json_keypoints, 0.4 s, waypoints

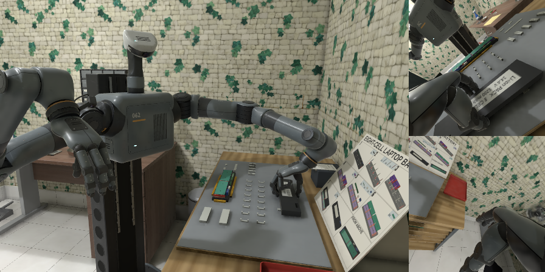R 399 -404 237, 0 -1 -100, 100 -1 0, 96, tips 17 -13 122, 29 106 123, 6 107 125, -18 107 121. L 587 246 35, 0 0 -100, 91 42 0, 54, tips 17 -9 124, 27 -79 124, 6 -79 124, -13 -40 62. Base. Camera 931 -695 461, -60 77 -22, 79 62 2
{"right": {"points": [399.2, -403.2, 357.4, 341.3, -403.7, 237.4, 457.3, -404.5, 237.5], "thumb": [16.9, -12.7, 121.9], "index": [29.1, 106.0, 123.5], "middle": [5.6, 107.0, 124.6], "ring": [-18.0, 106.8, 121.1]}, "left": {"points": [587.0, 246.6, 154.7, 620.8, 261.7, 34.7, 553.9, 230.7, 34.6], "thumb": [16.9, -8.9, 123.7], "index": [26.5, -79.5, 124.4], "middle": [5.6, -78.7, 124.4], "ring": [-13.2, -40.3, 62.1]}, "base": [0.0, 0.0, 0.000]}

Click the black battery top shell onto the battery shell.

{"right": {"points": [399.1, -403.2, 357.4, 341.2, -403.7, 237.4, 457.2, -404.5, 237.5], "thumb": [16.8, -12.7, 121.9], "index": [29.1, 105.9, 123.5]}, "left": {"points": [587.1, 246.5, 164.8, 614.2, 258.5, 44.8, 560.9, 233.8, 44.7], "thumb": [18.9, -36.7, 119.7], "index": [25.6, -65.9, 122.6], "middle": [5.6, -63.5, 121.4], "ring": [-13.2, -41.3, 57.3]}}
